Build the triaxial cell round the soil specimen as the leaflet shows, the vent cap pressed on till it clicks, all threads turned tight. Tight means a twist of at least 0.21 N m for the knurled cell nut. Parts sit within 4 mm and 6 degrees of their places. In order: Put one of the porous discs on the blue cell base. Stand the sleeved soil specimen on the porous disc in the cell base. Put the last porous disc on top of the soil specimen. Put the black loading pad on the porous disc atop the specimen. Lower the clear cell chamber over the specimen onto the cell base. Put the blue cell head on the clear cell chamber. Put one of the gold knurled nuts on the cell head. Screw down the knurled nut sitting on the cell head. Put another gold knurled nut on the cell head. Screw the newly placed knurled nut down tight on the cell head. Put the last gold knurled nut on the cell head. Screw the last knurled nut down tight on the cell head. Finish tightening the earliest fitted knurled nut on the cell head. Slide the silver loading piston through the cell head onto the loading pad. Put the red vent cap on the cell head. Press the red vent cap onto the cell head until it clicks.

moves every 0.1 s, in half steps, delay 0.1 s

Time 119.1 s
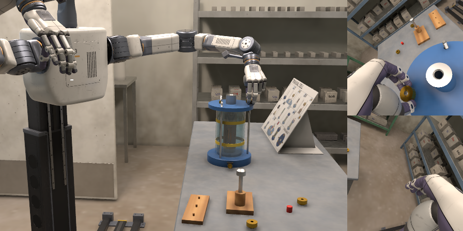C514 R430538512500600500578500438096t515488623i521606624m504606625r487607622l472604602e339529531 L574588665500600501502499600023t516472624i524434625m506435625r490458556l478458551e514536741

L498500499500620500500
L498502499502622501500e545500364
L498502499502620501500t498489497r500499500
L498500499502606501500e524492365
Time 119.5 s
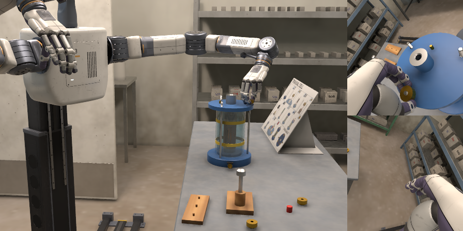C514 R431538512500600500578500438096t515488623i521606624m504606625r487607622l472604602e339529531 L574588665501600499564500577023t516472624i524434625m506435625r490458556l478458551e523537721

L498500499502582501500
L498498499504552501500
hold
hold
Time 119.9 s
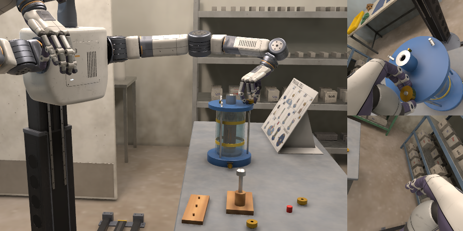C514 R431538512500600500578500438096t515488623i521606624m504606625r487607622l472604602e339529531 L574588665500600499595500532023t516472624i524434625m506435625r490457556l478458551e526536701

L497500500503502500500
hold
hold
L498500499500496500500t498493498i499503499m500502499
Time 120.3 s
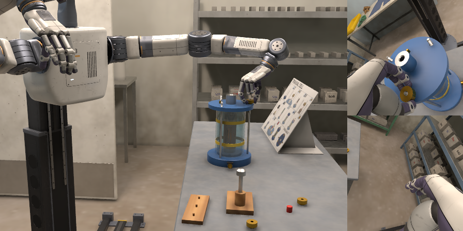C514 R431538512500600500578500438096t515488623i521606624m504606625r487607622l472604602e338529531 L574588665500600500596500529023t516472624i524434625m506435625r490457556l478458551e526536700

L498500499500488500500t500498500i500501500m500501500
L500500500502466501500t500501500i500498500m500498500
L500500500503444500500t500503500i500496500m500496500
L502500501503422500500t500504500i500495500m500495500
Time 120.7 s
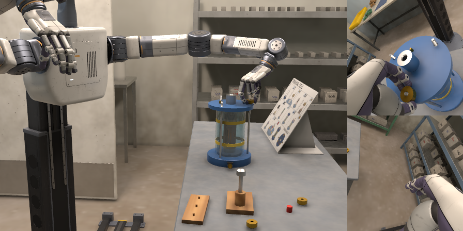C514 R431538512500600500578500438096t515488623i521606624m504606625r487607622l472604602e338529531 L574588665500600500591500541026t515475625i524433625m506434625r490457556l478458551e526536702

L499500502500410500500e477492615
L499498504498402499500
L497500503498402499500m500499500
L499500502498402499500m500499500r500502503l500501501
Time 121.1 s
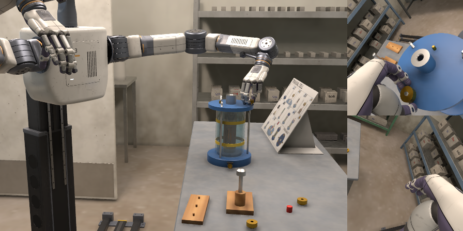C514 R431538512500600500578500438096t515488623i521606624m504606625r487607622l472604602e338529531 L574588665500600501561499580034t515478625i524429625m506430625r490457556l478458551e523535721

L500500500500402500500r500502507l501503503
L500500500500402500500l500501503e458498581
L500500500498404499500t500494500i499505500m500505500r500501507l501502508
L499500502498408499500
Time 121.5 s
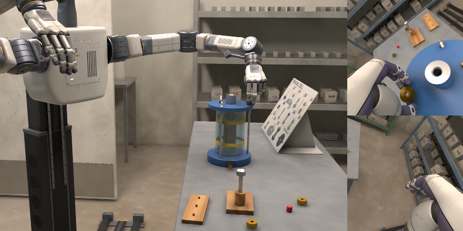C514 R431538512500600500578500438096t515488623i521606624m504606625r487607622l472604602e338529531 L574588665500600501494499600034t515478625i524429625m506429625r490459562l478460554e515536739

L499498502498414499500t499494500i500505500m500505500
L500498500497434500500i500505500m500505500
L501500498497456500500t501497499i500502499m500502499
L501502498500476500500t502492498i499502499m500503498r500500499l500500499
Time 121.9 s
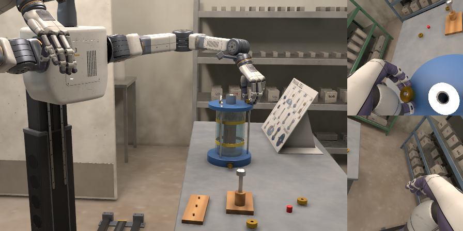C514 R430538512500600500578500438096t515488623i521606624m504606625r487607622l472604602e338529531 L574588665500600500450500586026t514474625i524434626m507433626r490460566l479461560e509536748

Lt503487497i499503499m500505498r500500497l501500497
L500500500500510500500t503486496i499504499
L500500500500532500500i499505499r500500497l501500497
L501500498500560500500t502488497m499505498r500500497l500500497e515494478
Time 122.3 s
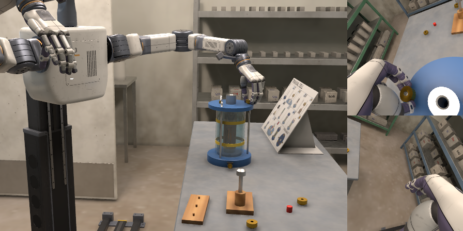C514 R430538512500600500578500438096t515488623i521606624m504606625r487607622l472604602e338529531 L574588665500600500445500583023t515472624i524434625m507434625r490460563l479461557e509536748

L500500497500580500500
L500500497500596500500r500500497l500500498
L498500499500608500500t500488497r500500497l500499498
L498500499500618500500
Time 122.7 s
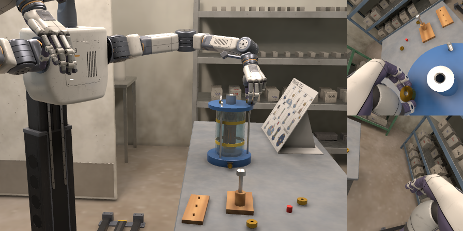C514 R431538512500600500578500438096t515488623i521606624m504606625r487607622l472604602e338529531 L574588665500600500493500600023t516472624i523434625m506435625r491460560l479461554e513535743

L500500497500624500500
L500500497500624500500r499499498l500499498
L498500499500624500500e545500351
L498500499502614501500
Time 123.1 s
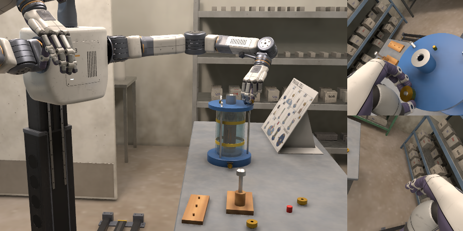C514 R431538512500600500578500438096t515488623i521606624m504606625r487607622l472604602e338529531 L574588665500600499566500575023t516472624i523434625m506435625r490460557l479460552e522537723

L498500499503594500500r500498499l500499499
L498500499503566500500
L497498500501534498500
hold
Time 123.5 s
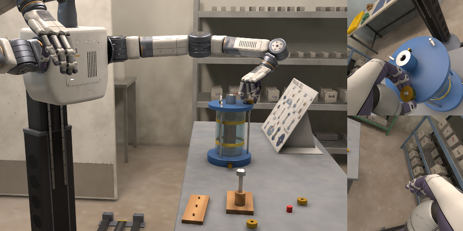C514 R431538512500600500578500438096t515488623i521606624m504606625r487607622l472604602e338529531 L574588665499600499596501529023t517473624i523434625m506435625r490458556l478458551e526537701

Lt498488497r500499500
L500500500503500500500
hold
hold
